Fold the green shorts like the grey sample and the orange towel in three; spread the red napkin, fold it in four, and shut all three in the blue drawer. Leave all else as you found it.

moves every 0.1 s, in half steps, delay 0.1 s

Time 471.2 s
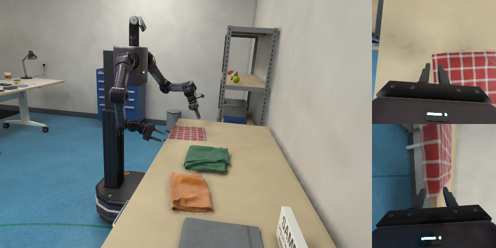C517 R471655663593536510536407504046e408575608 L534636732543590493486499401020e462590800

hold
hold
hold
hold
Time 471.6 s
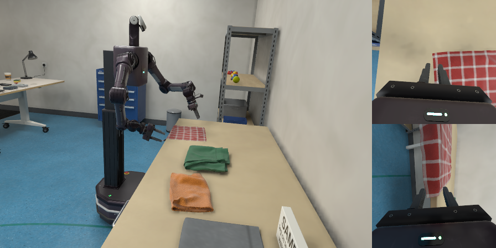C517 R471655662593536510536407504046e408575608 L534636732544590494486500401021e461590801

hold
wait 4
L499500503
hold
L499498503
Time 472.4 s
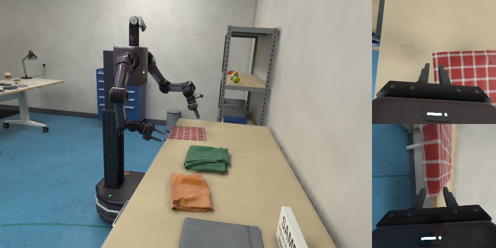C517 R471655662593536510536407504046e408575608 L534637732544590494486500401023e461590801

hold
hold
L508510486500500504505e518492480
L517522469501500509510
L519526466502500511500
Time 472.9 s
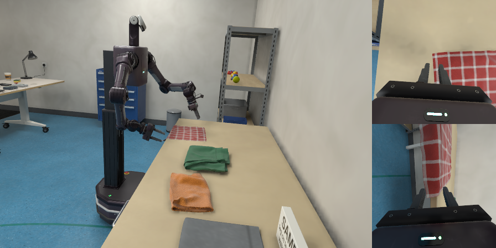C517 R471655663593536510536407504046e408575608 L535638731542590494486500401023e463589799

L517526469502498511516
L512524472501500509500
L507524477501500509513
L507524484501500509500
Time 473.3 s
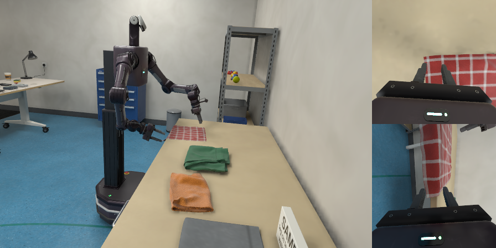C517 R471655662593536510536407504046e408575608 L539644724535594495486500401039e468588790

L504522486501500509503
L503522489
L502522492498500501503
L500522496500500500500
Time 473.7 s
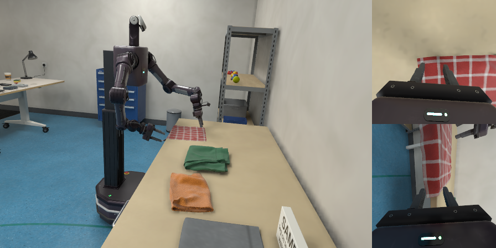C517 R471655662593537510536407504046e408575608 L541649720529596496486500401047e471586784

L499518498
L500510500
hold
hold
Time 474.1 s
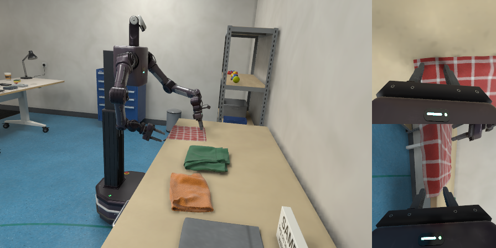C517 R471655662593536510536407504046e408575608 L541654719529596496486500401050e471586783

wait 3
L497498502
hold
L497500502
hold
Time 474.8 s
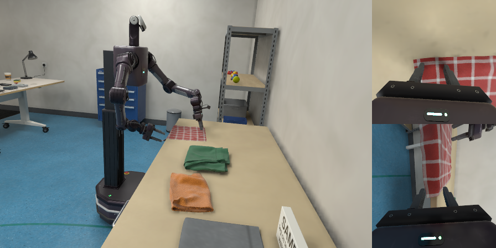C517 R471655662593536510536407504046e408575608 L541654719529596496486500401050e471586784

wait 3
L498500501
L499502503
L501502502
L501504502
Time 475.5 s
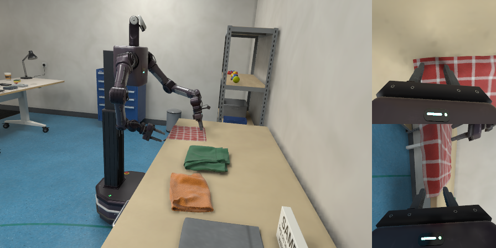C517 R471655662593536510536407504046e408575608 L541654719529596496486500401050e471586784

hold
hold
hold
L505504501
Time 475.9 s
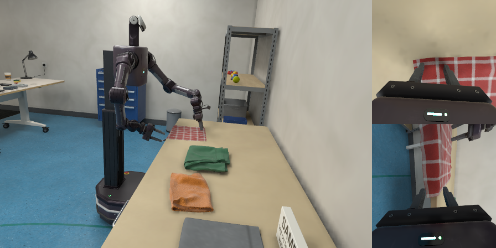C517 R471655662593536510536407504046e408575608 L541654719529596496486500401050e471586783

L513504499
L518502499
L519500501
L518500499
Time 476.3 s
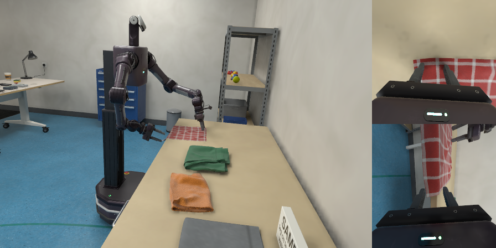C517 R471655662593536510536407504046e408575608 L545654718529596496486500401050e472584782

L518498499
L518498499
L518496499
L518496499
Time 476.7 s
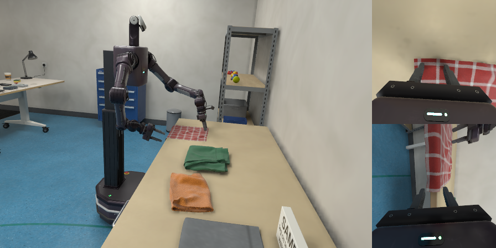C517 R471655662593536510536407504046e408575608 L549654718529596496486500401050e475582779

L518498499
L509500499
hold
hold
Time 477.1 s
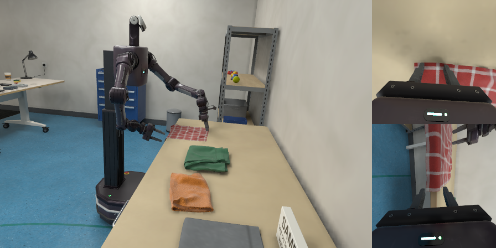C517 R471655662593536510536407504046e408575608 L552654717529596496486500401050e476580777

hold
hold
hold
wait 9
L499486503
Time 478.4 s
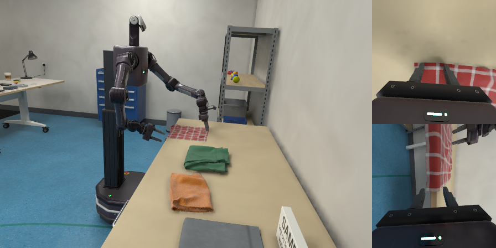C517 R471655662593536510536407504046e408575608 L552654717529596496486500401050e476580777

L499476503
L499472503
R497498502500502500503 L497474502
R495500503500504500500 L491474505504508495500
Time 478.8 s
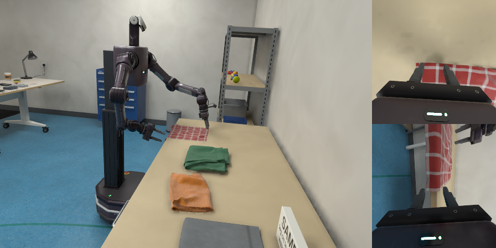C517 R471655662593536510536407504046e408575608 L552649717529596496486500401050e477580777

R493500504500506500504e491512508 L484474512510514489503
R491502508499508498500e484516512 L473472518512516488500
R485502511499508498500e483518515 L464472521513516490500
R483502510500508500500e485516514 L454472525513516490500
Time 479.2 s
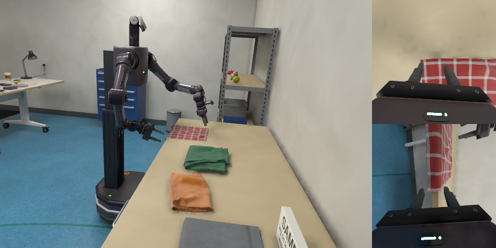C517 R469656663593536505536407502050e406577610 L548644720535594499476508403053e475582782

R483504510500508500503e485518514 L448474526513516490500
R483504510500508500500e484518516 L446476527512516488500
R484504509500508500500e482516517 L445480528512516488500
R489502509500508500500e483514515 L444486524513516490503
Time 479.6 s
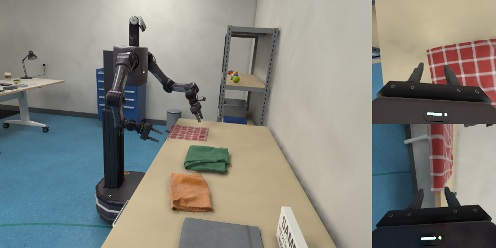C517 R466657665593536500536407499053e402581613 L537638725544590503466520408053e470586790

R491500505499506498500e487512513 L447492520513516490500e467522522
R495500503500504500500 L451494515515518489500
R498500501500502500503 L453496514517520485500
L454498513519522484500
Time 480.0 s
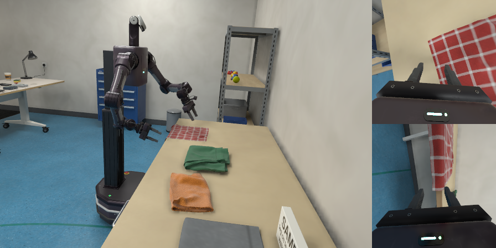C517 R465657666593536496536407498053e399584616 L525636729552585506456533416056e463590797

L453500514519524484500
L449500512517524485500
L449500512517522485500
L451502511517522485500
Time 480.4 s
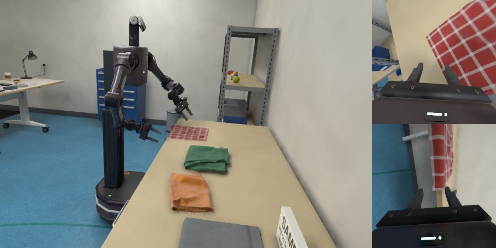C517 R465657666593536496536407498056e399584616 L515636732563577507447549431056e465585807

L452502512517522485500
L452504512517522485500
L449504512517524485500
L451504511517524485500
